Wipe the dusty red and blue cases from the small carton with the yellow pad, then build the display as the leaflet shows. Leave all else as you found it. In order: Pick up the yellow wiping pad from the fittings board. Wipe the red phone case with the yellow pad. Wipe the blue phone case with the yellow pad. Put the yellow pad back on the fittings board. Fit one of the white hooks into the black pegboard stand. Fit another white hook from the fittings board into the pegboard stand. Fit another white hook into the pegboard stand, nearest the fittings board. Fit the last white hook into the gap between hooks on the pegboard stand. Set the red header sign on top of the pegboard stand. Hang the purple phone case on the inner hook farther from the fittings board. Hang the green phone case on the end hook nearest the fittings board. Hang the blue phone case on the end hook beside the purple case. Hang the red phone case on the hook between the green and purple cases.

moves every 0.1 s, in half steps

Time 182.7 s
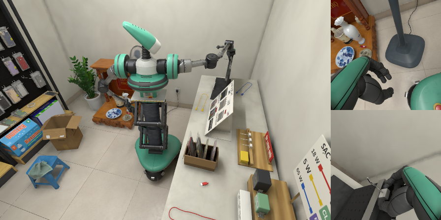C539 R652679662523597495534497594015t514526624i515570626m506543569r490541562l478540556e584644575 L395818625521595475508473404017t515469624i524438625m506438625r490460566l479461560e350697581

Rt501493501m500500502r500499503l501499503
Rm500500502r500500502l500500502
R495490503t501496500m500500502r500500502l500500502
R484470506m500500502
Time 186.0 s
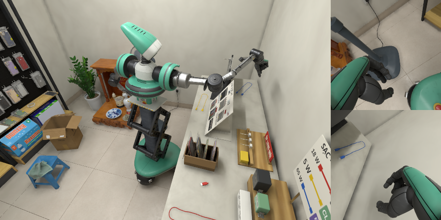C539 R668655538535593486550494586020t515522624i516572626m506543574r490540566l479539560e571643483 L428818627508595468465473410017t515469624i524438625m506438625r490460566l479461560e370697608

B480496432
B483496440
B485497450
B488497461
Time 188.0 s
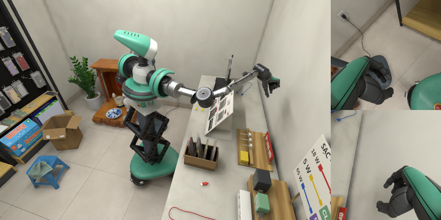C539 R655655473530593477571494571020t515522624i516572626m506543574r490540566l479539560e550643449 L447818621499595467443473422017t515469624i524438625m506438625r490460566l479461560e383697617

hold
hold
hold
hold
hold
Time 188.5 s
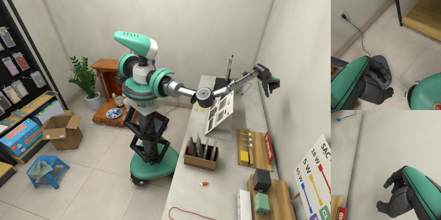C539 R655655473530593477571494571020t515522624i516572626m506543574r490540566l479539560e550643449 L447818621499595467443473422017t515469624i524438625m506438625r490460566l479461560e383697617

R495534477496492497500
R493568452495484493500
R491586436493480491500
R489584436493478491500
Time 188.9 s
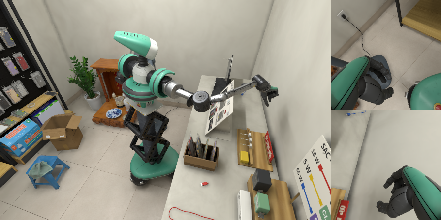C539 R654668463537590477562495578020t515522624i516572626m506543574r490540566l479539560e545645443 L447818621499595467443473422017t515469624i524438625m506438625r490460566l479461560e383697617

R489584438493478493500
R489584442493480493500
R488586446493480491500
R486590447493478491500
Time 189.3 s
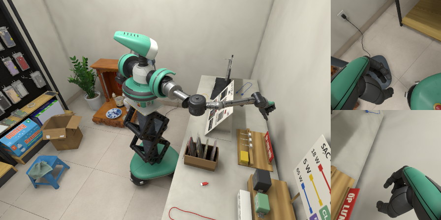C539 R652684453545587478551495586020t515522624i516572626m506543574r490540566l479539560e538647437 L447818621500595467443473422017t515469624i524438625m506438625r490460566l479461560e383697617

R478592458493478491500e480520485 Le500500500
R472594472491478493500
R465596489491478493500
R463594505493478493500
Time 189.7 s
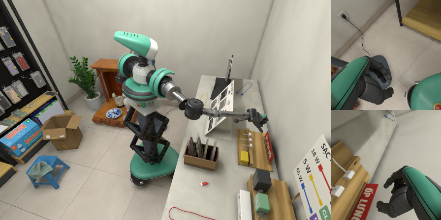C539 R647704446553583481537498593020t515522624i516572626m506543574r490540566l479539560e533650434 L447818621499595467443473422017t515469624i524438625m506438625r490460566l479461560e383697617

R468582522495482493500
R475568533497488493500
R482550538498492498500
R487534534
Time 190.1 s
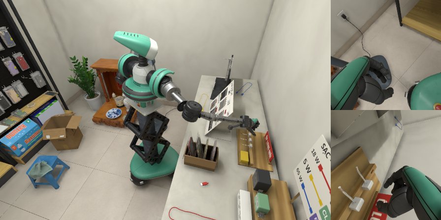C539 R642720453558580484527500596020t515522624i516572626m506543574r490540566l479539560e531654432 L447818621499595467443473422017t515469624i524438625m506438625r490460566l479461560e383697617

R495516521
hold
hold
R500498500
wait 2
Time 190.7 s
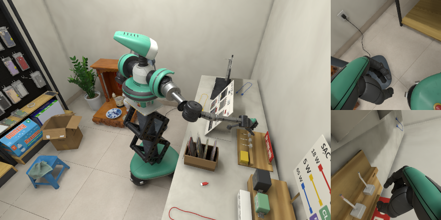C539 R641721455558580484527500596020t515522624i516572626m506543574r490540566l479539560e531654433 L447818621499595467443473422017t515469624i524438625m506438625r490460566l479461560e383697617

R500500502
hold
hold
R500498500
hold
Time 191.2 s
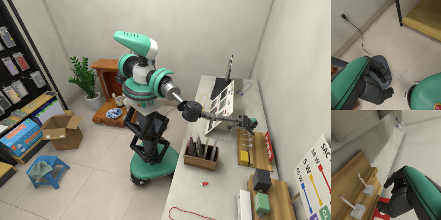C539 R641721455558580484527500596020t515522624i516572626m506543574r490540566l479539560e531654433 L447818621499595467443473422017t515469624i524438625m506438625r490460566l479461560e383697617

hold
R492520501498502498500
R486538502
R481542503
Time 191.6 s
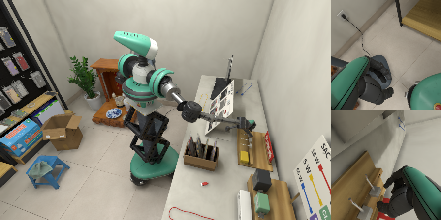C539 R640725455558579483528500596020t515522624i516572626m506543574r490540566l479539560e530654432 L447818621499595467443473422017t515469624i524438625m506438625r490460566l479461560e383697617

R483534504
R490520502
hold
hold
Rt499503500i499496500
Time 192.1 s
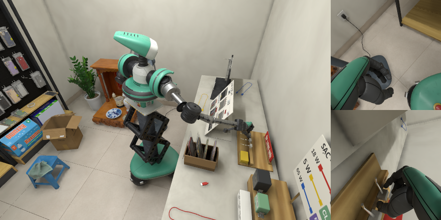C539 R637730456558579483528500596020t515522624i516572626m506543574r490540566l479539560e529656432 L447818621499595467443473422017t515469624i524438625m506438625r490460566l479461560e383697617

Rt499505500i499494500
Rt500505500i500494500
R500500500t500505500i500495500
Rt501503499i501495499
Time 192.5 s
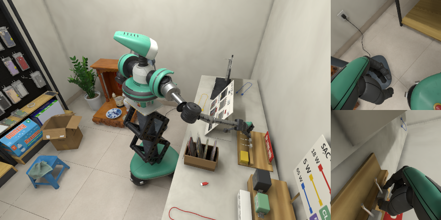C539 R637730456558579483528500596012t515527624i515566626m506543574r490540566l479539560e529656432 L447818621499595467443473422017t515469624i524438625m506438625r490460566l479461560e383697617

Rt501509498i501489497m500500498r500501498l500500498
Rt501512497i502487496m500500497r500500497l501500497
Rm500500497
Rt501511497i502490497m500500497r500500497l501501497
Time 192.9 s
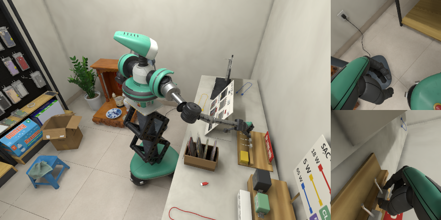C539 R637730456558579483528500596009t515529624i516563625m506543571r491540563l479539557e529656432 L447818621499595467443473422017t515469624i524438625m506438625r490460566l479461560e383697617

Rt501509498i501491498m500500497r500500497
Rt501508498i501492498m500500497l500500498
R500494500t500507498i500493498m500500497r500500497l500500498
R502470500t500505499i500494499m500500497l500500498
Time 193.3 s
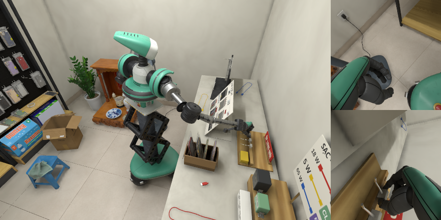C539 R637730456558579483528500596009t515529624i516564625m506543568r491540561l479540555e529656432 L447818621499595467443473422017t515469624i524438625m506438625r490460566l479461560e383697617

R509442497t500504499i500495499m500501498r499501498
R521424493t500504499r499502500l500501500
R537416485t500503499i501497499m500500501
R539408480t500502499m500500503r500501502l500500502
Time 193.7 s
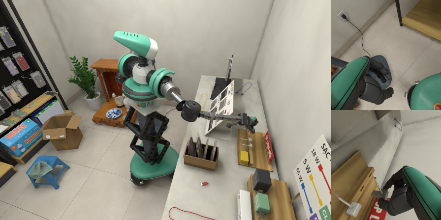C539 R642715454558579483528500596011t515528624i515564626m506544565r490542559l479541553e530652432 L447818621500595467443473422017t515469624i524438625m506438625r490460566l479461560e383697617

R536400475t500502500i500498500m500500504r500500502
R530394474t500505499i500496499m500500503r500499502l500499502
R527396482t501508499i501492498m499500500r500499500l501500500
R515410519t501506499i501494498m500500498r500500498l501500499
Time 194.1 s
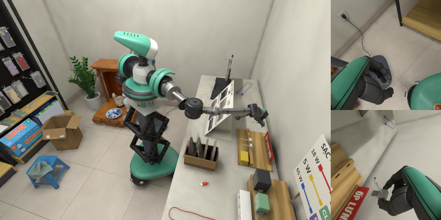C539 R648696450558580483528500596010t515528624i515564626m506544569r490541561l478540555e533649434 L447818621499595467443473422017t515469624i524438625m506438625r490460566l479461560e383697617

R505426559t500505499
R496442590t500504499i500496499r500501500
R489454601500502500500m500500501r500500501l500500501
R486462607
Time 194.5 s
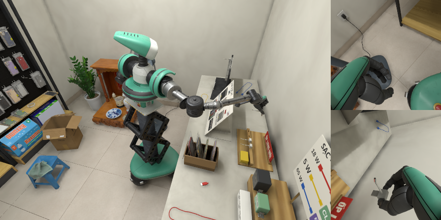C539 R648681466558580483528500596010t515528624i515564625m507544567r490541560l479540554e535646434 L447818621499595467443473422017t515469624i524438625m506438625r490460566l479461560e383697617

R486464607500502500500
R486464607
R486462607
R486462607m500500501r500500501
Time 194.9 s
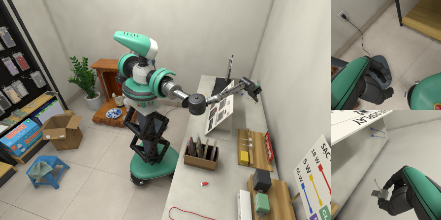C539 R645673488558580482529501596010t515528624i515564626m507544568r490541561l479540555e539645437 L447818621499595467443473422017t515469624i524438625m506438625r490460566l479461560e383697617

R486464607500502498500i501496499
R486466607t500503499l500500501
R486470609m500500501
R486472609t500504499
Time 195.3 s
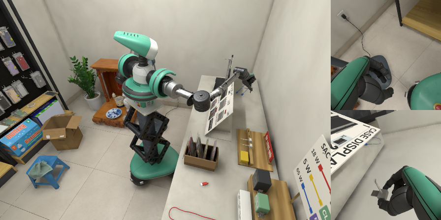C539 R642666511558579481530500595011t515528624i516564625m507544569r490541562l478540556e546645444 L447818621499595467443473422017t515469624i524438625m506438625r490460566l479461560e383697617

R486476609500502500500t500507499i500494499m500500499l501500500
R485480611t501508498i501493498m500500498r500501498l501500498
R485484613i501492498m500500497e543492563
R485484611t501506499i501493498r500501497e541488567
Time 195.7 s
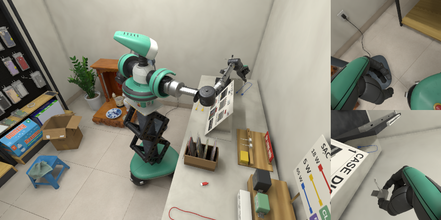C539 R639662534558579481531501595010t515529624i516564625m507544567r490542560l479540554e556644457 L447818621499595467443473422017t515469624i524438625m506438625r490460566l479461560e384697617

R485484611502502498500t500505499i500495499r499500499e538486570
R485490611
R485484613t500505499m500500501
R485484613t500504499i500496499r500500501l500500501
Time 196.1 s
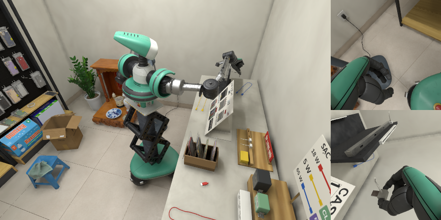C539 R637659554558579481532500595010t515528624i515564626m507544566r490542559l479540554e563642473 L447818621499595467443473422017t515469624i524438625m506438625r490460566l479461560e383697617

R483486611t500503499m500500502r500500502
R483486611500502498500i500497499m500500503r500499502l500500502
R485484611t500502500r500499502
R485486613t500504499
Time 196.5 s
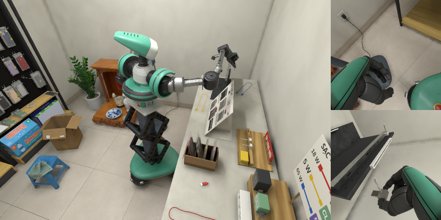C539 R634656581558579480533500594011t515528624i515564626m507543569r490541561l478540556e567640494 L447818621499595467443473422017t515469624i524438625m506438625r490460566l479461560e383697617

R485486611t501507499i501494499e492478610
R483490611500500500500m500500499r500501499l501500499e481476612
R484498607500502498500m500500498r500501498l501500498e471484609
R486532591t500504499e473502587
